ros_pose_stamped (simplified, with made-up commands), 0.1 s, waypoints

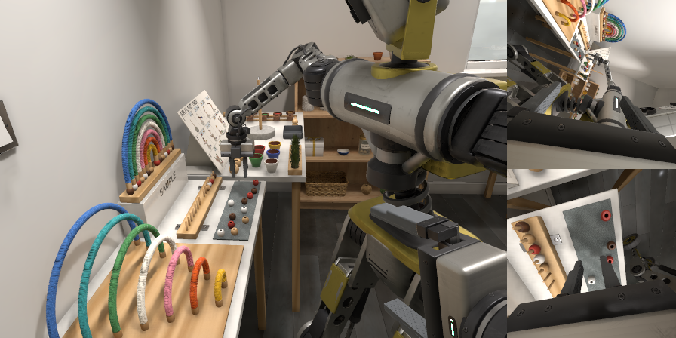R 168 -560 84, 0 0 -100, -88 48 0, 31. L 249 233 330, -9 -96 -25, 6 -26 96, 110. Base. Camera 488 456 587, -31 -85 -42, -93 37 -5
right_pose: {position: {x: 0.1679, y: -0.5598, z: 0.0844}, orientation: {x: -0.511, y: 0.860, z: -0.002, w: 0.000}}
right_gripper: {position: 0.0315}
left_pose: {position: {x: 0.2486, y: 0.2328, z: 0.3297}, orientation: {x: 0.791, y: -0.002, z: -0.055, w: 0.610}}
left_gripper: {position: 0.1100}
base: {forward: 0.0000, left: 0.0000, turn_left: 0.000}

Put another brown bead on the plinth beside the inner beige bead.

right_pose: {position: {x: 0.1330, y: -0.5472, z: 0.0647}, orientation: {x: -0.511, y: 0.860, z: 0.002, w: 0.003}}
left_pose: {position: {x: 0.2478, y: 0.2332, z: 0.3285}, orientation: {x: 0.792, y: -0.003, z: -0.054, w: 0.608}}
base: {forward: -0.0002, left: 0.0000, turn_left: 0.000}
